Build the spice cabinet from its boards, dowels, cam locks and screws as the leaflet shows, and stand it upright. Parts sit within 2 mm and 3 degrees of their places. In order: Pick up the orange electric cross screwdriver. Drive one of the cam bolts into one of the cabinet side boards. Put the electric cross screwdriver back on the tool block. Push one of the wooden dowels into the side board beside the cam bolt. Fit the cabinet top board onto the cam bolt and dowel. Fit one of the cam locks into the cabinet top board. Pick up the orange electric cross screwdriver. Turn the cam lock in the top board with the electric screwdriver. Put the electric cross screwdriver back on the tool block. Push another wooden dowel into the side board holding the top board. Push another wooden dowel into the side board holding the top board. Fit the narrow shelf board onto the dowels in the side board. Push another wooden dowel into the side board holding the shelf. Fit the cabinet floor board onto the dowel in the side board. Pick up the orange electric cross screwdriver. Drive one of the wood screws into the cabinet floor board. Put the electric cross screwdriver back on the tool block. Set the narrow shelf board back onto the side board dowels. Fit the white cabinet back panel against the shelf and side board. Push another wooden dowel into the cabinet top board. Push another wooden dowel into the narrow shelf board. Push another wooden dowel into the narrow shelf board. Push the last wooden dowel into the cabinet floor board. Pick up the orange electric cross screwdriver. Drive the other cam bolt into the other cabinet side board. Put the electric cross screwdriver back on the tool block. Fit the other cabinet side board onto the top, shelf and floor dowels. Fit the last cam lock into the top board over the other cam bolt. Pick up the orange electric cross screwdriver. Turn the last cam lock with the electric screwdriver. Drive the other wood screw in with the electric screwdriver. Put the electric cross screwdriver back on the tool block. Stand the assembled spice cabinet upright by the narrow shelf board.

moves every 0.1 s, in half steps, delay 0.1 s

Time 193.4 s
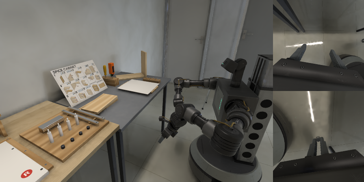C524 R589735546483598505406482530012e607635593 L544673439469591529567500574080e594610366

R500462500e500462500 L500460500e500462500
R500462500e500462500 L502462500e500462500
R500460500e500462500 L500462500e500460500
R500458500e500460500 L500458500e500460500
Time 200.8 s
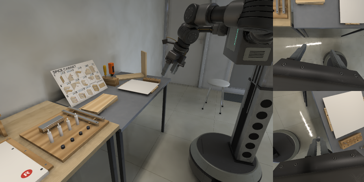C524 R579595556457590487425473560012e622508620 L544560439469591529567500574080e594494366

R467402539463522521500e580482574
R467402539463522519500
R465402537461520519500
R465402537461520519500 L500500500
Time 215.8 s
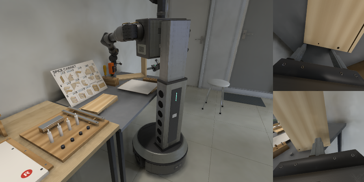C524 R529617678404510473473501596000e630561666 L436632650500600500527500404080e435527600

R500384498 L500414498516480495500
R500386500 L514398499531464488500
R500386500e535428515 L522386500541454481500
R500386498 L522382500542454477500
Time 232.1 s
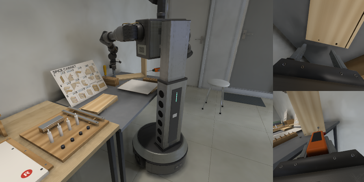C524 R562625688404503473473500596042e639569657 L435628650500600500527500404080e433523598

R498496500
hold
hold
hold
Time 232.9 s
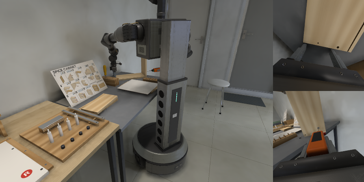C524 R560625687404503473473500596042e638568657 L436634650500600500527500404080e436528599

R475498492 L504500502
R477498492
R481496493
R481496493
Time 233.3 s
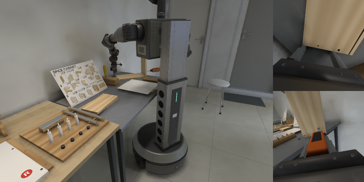C524 R556625686404504473473499596042e636568659 L436635650500600500528500404080e437529600

R477496492
R475498492
R477498492
hold
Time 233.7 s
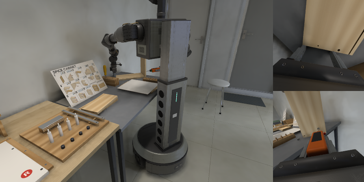C524 R554625686404504473473499596042e636567659 L435635650499600500528500404080e437529599

hold
hold
hold
hold
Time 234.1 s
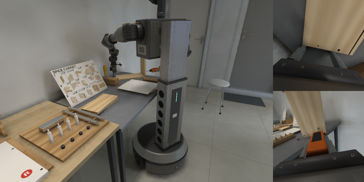C524 R554625686404504473473498596042e636568659 L435635650498600500528500404080e437529599

hold
hold
R506496498 L508488503
R526496504 L504474502
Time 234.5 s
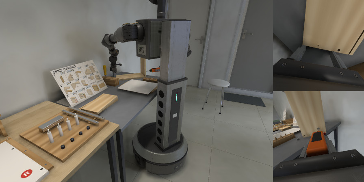C524 R554625686404504473473498596042e636568659 L435635650498600500528500404080e437529599

R551496512 L496452498
R561490515 L490434495504496498500
R543456513 L500414496516480495500
R514414505 L512398497531464488500
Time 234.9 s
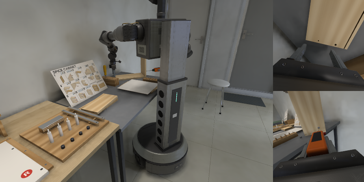C524 R564623688404503472472500596042e639568657 L434625650500600502530502405080e432523597

R500392500 L520388496541454483500
R500388496 L520384496541452479500
R502390496 L522382498540454475500
R504390500 L524382500538456471500
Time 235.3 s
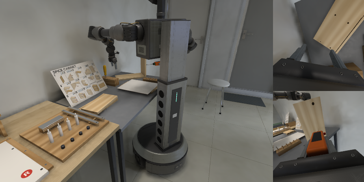C524 R564602688404503473472499596042e650550663 L438601649507595531560521422080e414511579

R502390500 L524384498538456467500
R500388500 L522384498537458463500e461486411
R500388498 L520382496537460461500
R500390498 L520382496537464457500
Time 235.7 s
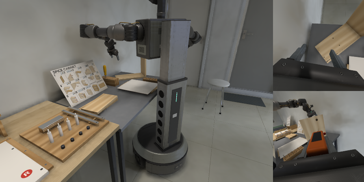C524 R565580688404503472472499596042e660532663 L443577649514580558585521451080e403507559

R500390500 L522380496535466455500
R500392500 L520390496531470456500
R500390500 L514428497522482470500e491498461
R500396498 L506472498
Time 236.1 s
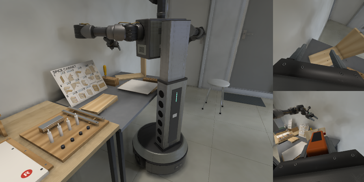C524 R564557688404503472472499596042e668521659 L447553648519559578597502475080e398507544

R500432500
hold
R500498502
hold
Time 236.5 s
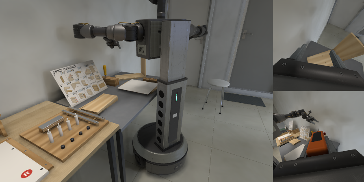C524 R565546688404503472472499596042e672516656 L447552648520557580597500476080e398506542

R500498498
B500500507
B500500520
L498500498 B500500536
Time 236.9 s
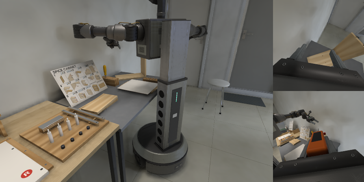C524 R563546688404503471471499596042e671516656 L446552647519557580597500477080e398506541

R496498498 B500500550
R494498496 L494500496 B500500560
L496500496 B500500568
R498496498 L498500496500498500500 B500500573
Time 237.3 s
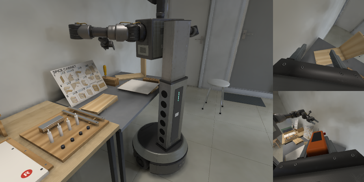C524 R540546688410503457457499590042e655516671 L431552629506557582600500492080e400506519

B500500576
B500500573
R500498498 B500500569
B500500560
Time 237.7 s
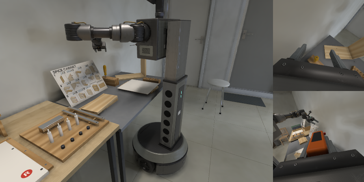C524 R509546681421503438438499579042e624516689 L415552600488558581599500515080e408506486

B500500550
R504498502 L504498502 B500500536
B500500523
R504500502 L502498504
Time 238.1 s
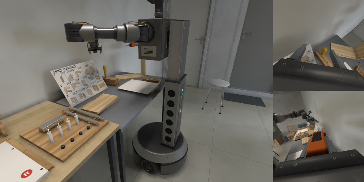C524 R491546673430503428428499570042e602516698 L409552580477557579596500528080e418506465

R504500502 L500500504500502500500
hold
hold
hold
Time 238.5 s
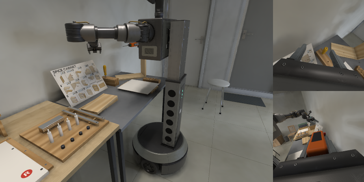C524 R490546673431503428428499569042e599516698 L409552580477558579596500528080e420507463

R475510464502502476500
R451524430504504452500
R441530410508506441500
R441532410509510439500
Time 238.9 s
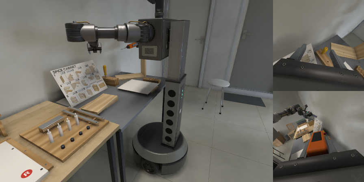C524 R484550664432519429431514571042e597515699 L409552580477558579596500528080e420507463

R443530414509514439500
R446528418510516441500e391466514
R448528418510520443500
R445528416512522445500
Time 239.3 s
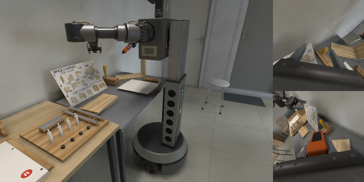C524 R472557647441552438449535579042e579511703 L409552580477558579596500528080e420506463

R443528416514524445500
R443526416514528447500
R446526418516530451500e323438435
R450524420518532452500e327434413
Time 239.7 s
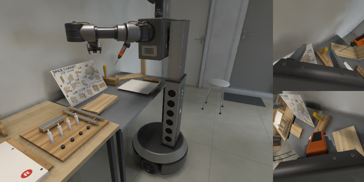C524 R460563629456578455480541589042e545501699 L409552580477558579596500528080e420506463

R450522420521534454500e331440389
R450522420521536456500e344452371
R448522420523538458500e354462351
R448522420527538460500e367474332
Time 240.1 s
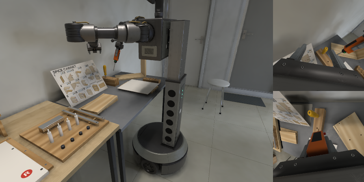C524 R450568613477594476515528595042e511490677 L409552580477558579596500528080e420507463

R450522420529538462500e386482316
R454522423528536468500e411480308
R470526450519524481500
R489530481
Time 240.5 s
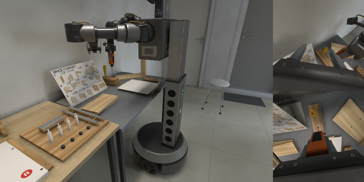C524 R439574597499600498544502590042e486485640 L408552580477557579596500528080e420507463

R502524504
hold
hold
hold
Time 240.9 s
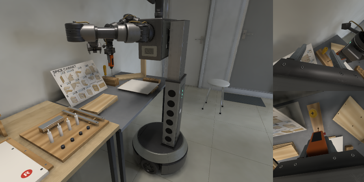C524 R439578597500600500545500589042e484487634 L409552580477558579596500528080e420507463

hold
R500498496
R500504500
R502518502
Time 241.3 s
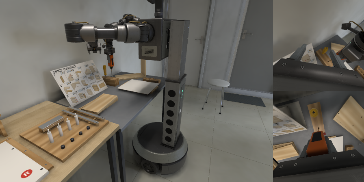C524 R439578596500600500545500589042e484487634 L409552580477557579596500528080e420507463

R502532500502500500500
R500540498
R498546498
R500554500
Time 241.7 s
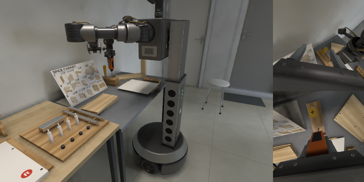C524 R439585596500600501545499589042e482492633 L409552580477557579596500528080e420507463

R502554500
R502546500
R500530500
hold
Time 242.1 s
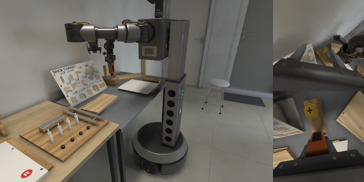C524 R439596596500600500545500589042e481499632 L409552580477558579596500528080e420507463

hold
hold
R502500500500500500528
hold
hold
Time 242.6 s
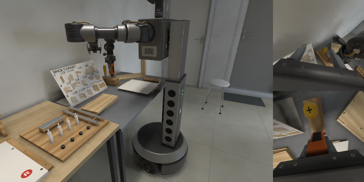C524 R439597596500600501545499589042e481501632 L409552580477557579596500528080e420507463

hold
hold
hold
R500482500
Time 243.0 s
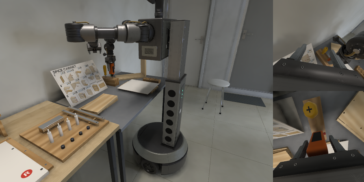C524 R439597596500600501545499589070e481501632 L409552580477557579596500528080e420507463

R500450500
R500426500
R502420500
R502420500e514440501
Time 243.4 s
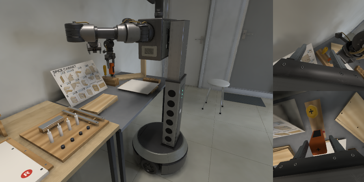C524 R439588596500600501545499589070e482495633 L409552580477557579596500528080e420507463

R500418500e514440497
R500438500e512454497
R500468500
hold
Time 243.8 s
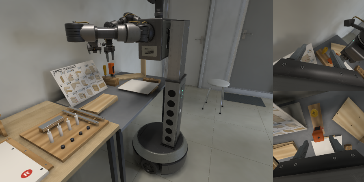C524 R439573596500600501545499589070e484484633 L409552580477557579596500528080e420506463

hold
hold
hold
B499500500
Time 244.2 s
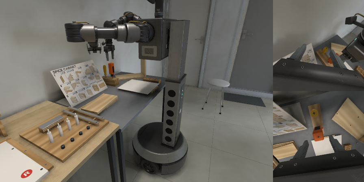C524 R439572596500600501545499589070e484483632 L409552580477558579596500528080e420507463

B491500501
B476500501
B461500500
R514492493500500502500 B451500500
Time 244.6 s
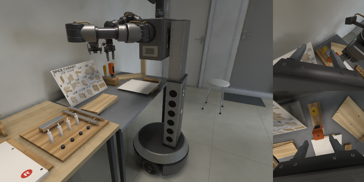C524 R441573595501600500545499589070e488483630 L411553578478558578596500528080e424507460

B447500501
B450500501
B460500500
B475500500
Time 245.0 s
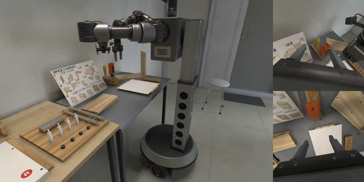C524 R462571583500600501545500589070e506483620 L432551566477557579596501528080e442506450

hold
hold
hold
hold
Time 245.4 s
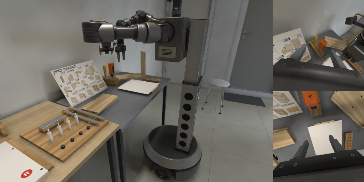C524 R466572580500600500545500589070e512483617 L436552564477557579596500528080e447507447

hold
hold
hold
hold
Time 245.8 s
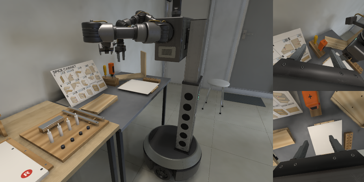C524 R466572580500600500545500589070e512483617 L436552564477557579596500528080e447506447

R534526520500512500460
R569550537500526500460
R588564547500532500460
R586564548498532500460
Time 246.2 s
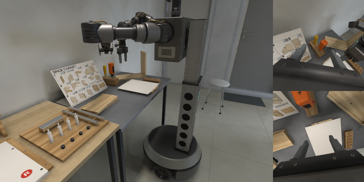C524 R473577584500600501552499585064e513486625 L436552564477557579596500528080e447507447

R584564546498532500470
R581562542500532500500
R583562542500532500500e531542562
R588564545500532498500
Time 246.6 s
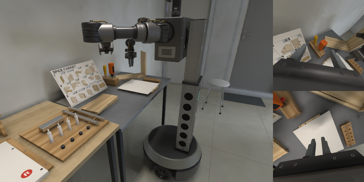C524 R490590593499600500571501571020e519496641 L436552564477558579596500528080e447507447

R586562546500532498500
R584562546500532500500
R582562544500532500500
R584564546500532498500
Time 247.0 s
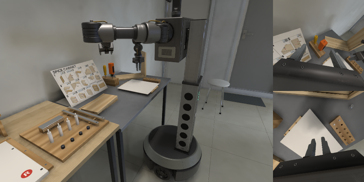C524 R508603603499600500585501552020e526506654 L436552564477558579596500528080e447507447

R584562544500530498500
R579560542500528500500
R550550526500518500500
R519538511500508500500e512526505
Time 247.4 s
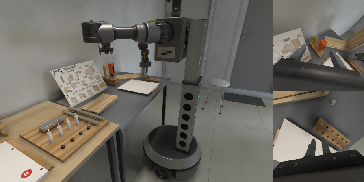C524 R525616612500600500595500532020e537519664 L436552564477557579596500528080e447507447

R502522500e498510496
Re498504496
hold
hold
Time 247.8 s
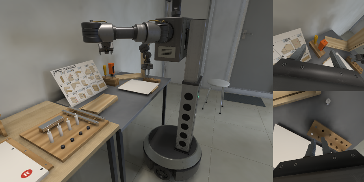C524 R527622613500600500596500529020e539523665 L436552564477557579596500528080e447506447

hold
hold
R500512500
R500524500
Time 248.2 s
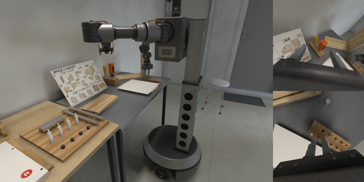C524 R527622613500600500596500529020e539523665 L436552564477558579596500528080e447506447

R502530500
R502528500
R502518500
hold
